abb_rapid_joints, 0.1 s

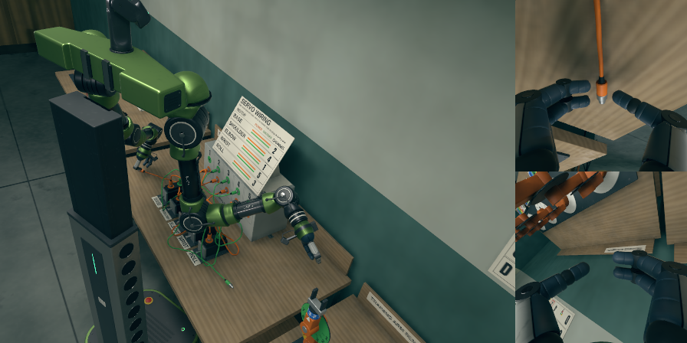R joints 58 -1 121 -57 -74 -103, 222 -698 365, 2 -62 -78, 68 58 -45, 29, tips 0 -24 129, 12 23 131, -12 23 130. L joints 27 22 46 -19 -102 -14, 444 468 29, 2 16 -99, -99 -14 -4, 28, tips 0 23 129, 12 -21 130, -12 -22 130. Torso joints 825. Base. Camera -674 -961 1359, 69 42 -59, 59 -80 11
T_ROB_R: MoveAbsJ [58.2,-0.7,120.6,-57.2,-73.7,-103.0], vmax, fine, tool0;
T_ROB_R: g_MoveTo 29.2;
T_ROB_R: Set_thumb [0.0,-23.5,129.0];
T_ROB_R: Set_index [11.5,22.6,130.7];
T_ROB_R: Set_middle [-11.5,23.0,130.5];
T_ROB_L: MoveAbsJ [27.4,22.4,46.0,-18.5,-102.1,-14.2], vmax, fine, tool0;
T_ROB_L: g_MoveTo 27.6;
T_ROB_L: Set_thumb [0.0,23.2,129.3];
T_ROB_L: Set_index [11.5,-21.5,130.3];
T_ROB_L: Set_middle [-11.5,-21.5,130.3];
Set_torso [824.5];
Set_base [0.0,0.0,0.0];

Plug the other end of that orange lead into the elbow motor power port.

T_ROB_R: g_MoveTo 28.9;
T_ROB_R: Set_thumb [0.0,-23.3,128.4];
T_ROB_R: Set_index [11.5,22.5,129.9];
T_ROB_R: Set_middle [-11.5,23.1,130.4];
T_ROB_L: MoveAbsJ [27.6,23.2,44.0,-19.2,-100.7,-14.9], vmax, fine, tool0;
T_ROB_L: g_MoveTo 27.3;
T_ROB_L: Set_thumb [0.0,23.7,129.2];
T_ROB_L: Set_index [11.5,-21.3,130.6];
T_ROB_L: Set_middle [-11.5,-21.3,130.5];
Set_base [0.0,-0.1,0.0];
